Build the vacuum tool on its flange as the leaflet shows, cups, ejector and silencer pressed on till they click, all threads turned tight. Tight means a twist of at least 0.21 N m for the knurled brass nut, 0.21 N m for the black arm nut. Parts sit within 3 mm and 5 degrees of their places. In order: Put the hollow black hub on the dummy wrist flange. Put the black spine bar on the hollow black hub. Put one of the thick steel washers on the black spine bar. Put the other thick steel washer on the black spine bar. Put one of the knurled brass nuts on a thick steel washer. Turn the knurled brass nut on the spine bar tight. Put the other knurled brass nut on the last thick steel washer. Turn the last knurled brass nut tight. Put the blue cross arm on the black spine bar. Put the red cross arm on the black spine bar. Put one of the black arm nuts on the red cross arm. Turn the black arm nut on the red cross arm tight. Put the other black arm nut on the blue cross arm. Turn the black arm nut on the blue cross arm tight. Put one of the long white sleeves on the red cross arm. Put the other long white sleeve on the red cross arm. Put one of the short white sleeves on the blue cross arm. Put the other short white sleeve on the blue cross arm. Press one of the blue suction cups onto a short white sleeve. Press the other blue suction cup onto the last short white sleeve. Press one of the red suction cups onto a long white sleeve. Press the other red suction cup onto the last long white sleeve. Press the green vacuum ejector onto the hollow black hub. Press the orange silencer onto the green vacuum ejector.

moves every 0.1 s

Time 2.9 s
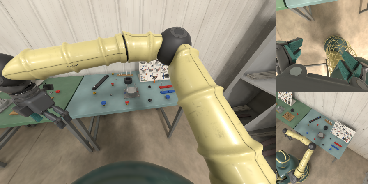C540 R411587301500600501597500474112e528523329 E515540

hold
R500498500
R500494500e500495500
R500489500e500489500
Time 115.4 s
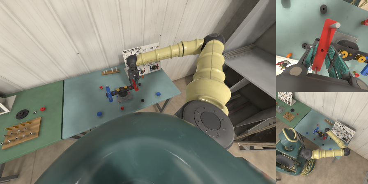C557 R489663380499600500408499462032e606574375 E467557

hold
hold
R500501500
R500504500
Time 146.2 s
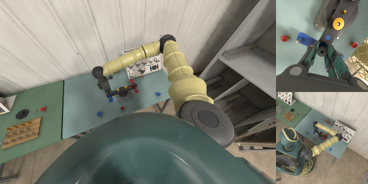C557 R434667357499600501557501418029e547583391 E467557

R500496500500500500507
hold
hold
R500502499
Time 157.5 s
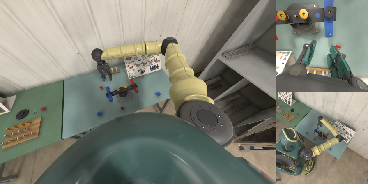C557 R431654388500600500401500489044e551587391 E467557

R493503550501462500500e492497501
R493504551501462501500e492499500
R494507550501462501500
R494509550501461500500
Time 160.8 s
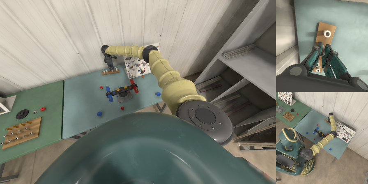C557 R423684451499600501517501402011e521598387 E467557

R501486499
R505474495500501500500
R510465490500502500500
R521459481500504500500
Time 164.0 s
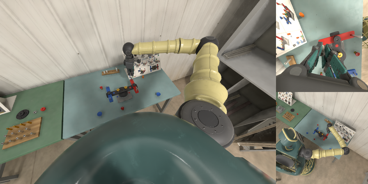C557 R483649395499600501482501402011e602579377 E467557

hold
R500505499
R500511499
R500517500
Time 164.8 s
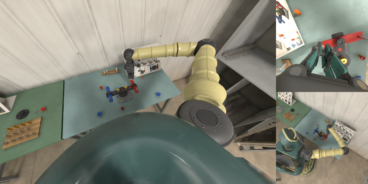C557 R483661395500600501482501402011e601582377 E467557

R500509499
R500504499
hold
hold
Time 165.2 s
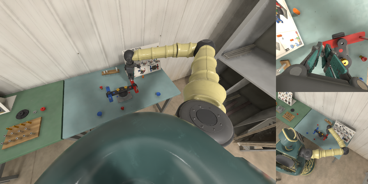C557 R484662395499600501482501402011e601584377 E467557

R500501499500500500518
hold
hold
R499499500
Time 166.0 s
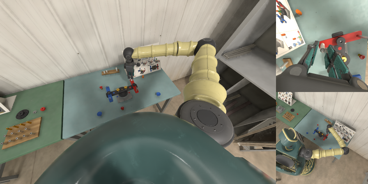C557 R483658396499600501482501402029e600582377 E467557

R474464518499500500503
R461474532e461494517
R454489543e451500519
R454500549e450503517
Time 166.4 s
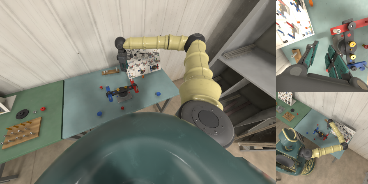C557 R466647411499600500482500402032e586579384 E467557

R458507551e450506514
R460513551e449508512
R461519552e447508510
R463525552e448511507
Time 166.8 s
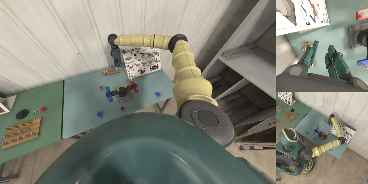C557 R449653434499600499482499402032e563582390 E467557

R466529549e448515504
R470535545e449519501
R476537536e457520498
R484538525
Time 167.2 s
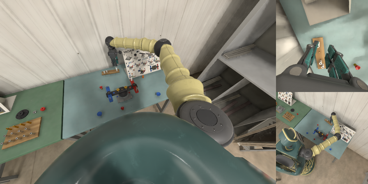C557 R438665450499600498482498402032e541589390 E467557

R491531514
R497523506
R500512502502499500500
R501505500
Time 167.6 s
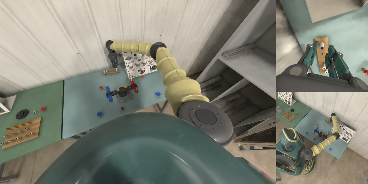C557 R436675454499600500483500402032e534594389 E467557

hold
hold
hold
R500506499
R500512500
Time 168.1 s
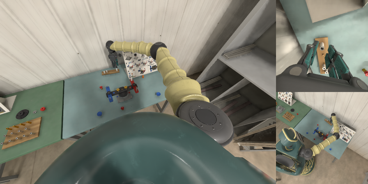C557 R436676454499600501483500401032e535594389 E467557

R499517500
R499517500
R500514499
R500508499500500500468
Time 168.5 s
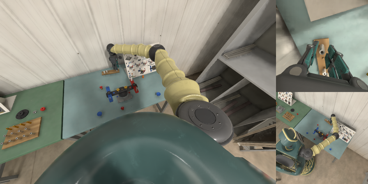C557 R436683454499600500483500401032e533597389 E467557

hold
R500501500
hold
hold
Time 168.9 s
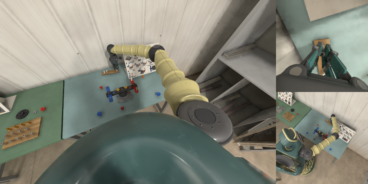C557 R436684454499600500483500401011e533598389 E467557

hold
R500493500
R501485498
R504475491
R509469482
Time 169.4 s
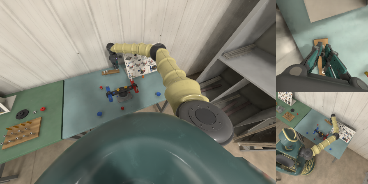C557 R437679452500600501483500401011e536595389 E467557

R517468468500499500500e540486503
R524471455
R528474449499499500500
R529475447498498500500
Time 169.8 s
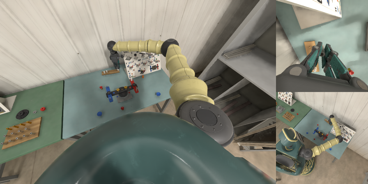C557 R445667436499600502484502401011e555588390 E467557

R530478445e546490495
R530479445499498500500e544491493
R531480445e543493491
R531480446498498499500
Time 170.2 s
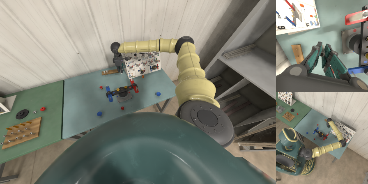C557 R459657412498600502487502401011e576583387 E467557

R531481446498498499500
R531480446499498499500
R533480446499497499500e536493487
R534480447498497499500e538496485
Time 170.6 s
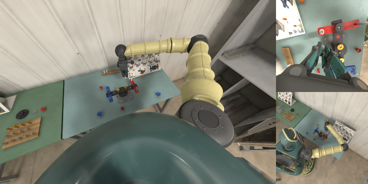C557 R471650392499600502490502401011e592579381 E467557

R535480449498497500500e535493484
R536480451499497499500e537492483
R535482457499496499500
R531485467499496499500
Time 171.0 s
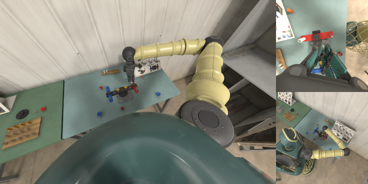C557 R487642369499600502495502400011e608577374 E467557

R526498480499496499500
R520509491499497499500
R511514498
R503512500500499500500
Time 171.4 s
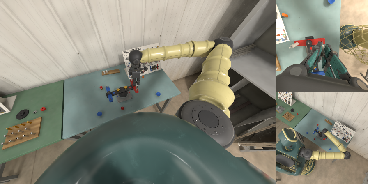C557 R496643364499600501499501400011e616577369 E467557

R500507500
hold
hold
hold
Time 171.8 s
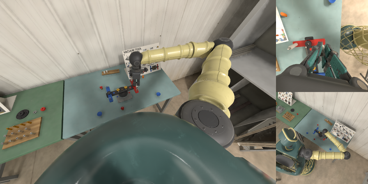C557 R496646364499600501500501400011e616577369 E467557

R499502500
R498504500
R499505499
R500505499
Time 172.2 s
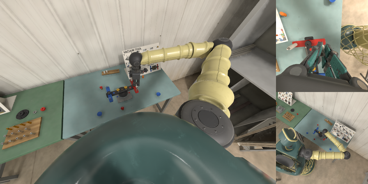C557 R496647364499600501500501400011e616577369 E467557

R500505499
R500505500
R500504500
hold
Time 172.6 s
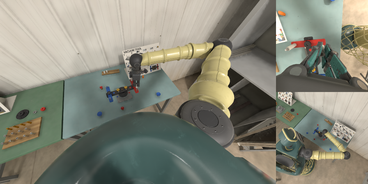C557 R496649364499600501500501400011e616578369 E467557

hold
R500505499
R500511499
R500518500
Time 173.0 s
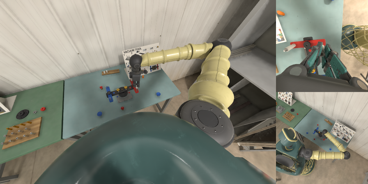C557 R496651364499600501500501400011e616579369 E467557

R500521500e498509501
R500522499e497510501
R500520499e499510500
R500515499e499506500
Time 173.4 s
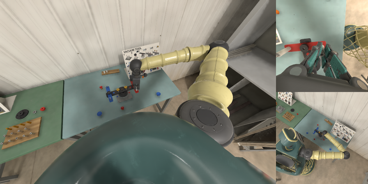C557 R496660364499600501500501400011e615582369 E467557

R500510499
hold
hold
hold
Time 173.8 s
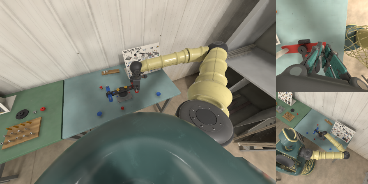C557 R496662364499600501500501400011e614583369 E467557

R500500500500500500518
hold
hold
R499499499
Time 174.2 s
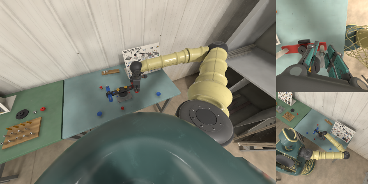C557 R496663364499600501500501400029e615583369 E467557

R499496499
R499491500
R497481502
R493470506500499500500
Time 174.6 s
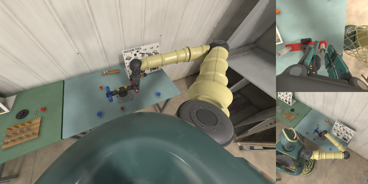C557 R495657364499600501500501400029e614581370 E467557

R482468516500497500500
R467474529500494499500e470495519
R458485539500492499500e459498523
R454494543500492500500e457500522
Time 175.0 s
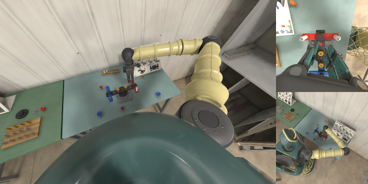C557 R484647375500600501508501400029e604578376 E467557

R454500543500492500500e454501521
R455505541500492500500e454505519
R454508541501492500500
R454510542501492501500
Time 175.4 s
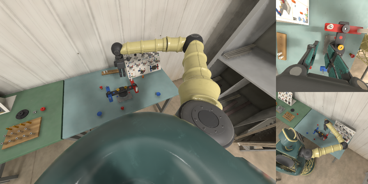C557 R464649394500600500520500402029e584579385 E467557

R455513542501492501500e454507512
R456514542502492500500e453510510
R456516541502492500500
R455517541501492501500
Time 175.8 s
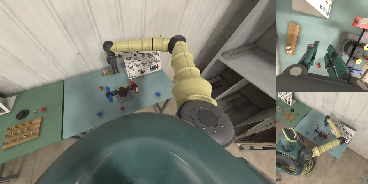C557 R445655412500600499531499405029e562583390 E467557

R456519541501492501500
R457521540502492501500e448512502
R458523539502492501500e447515499
R458525538502492500500e443515496
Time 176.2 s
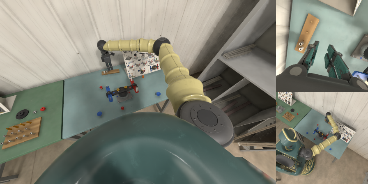C557 R424664432500600499544499410029e539587391 E467557

R460527537502493500500e441514493
R463530534502493501500e443518490
R469530529502494501500
R478529522502496500500
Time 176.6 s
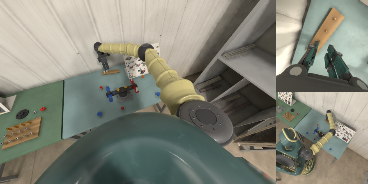C557 R410676445500600499552499415029e514594386 E467557

R487523514502497500500
R494518507
R498511503
R500505501
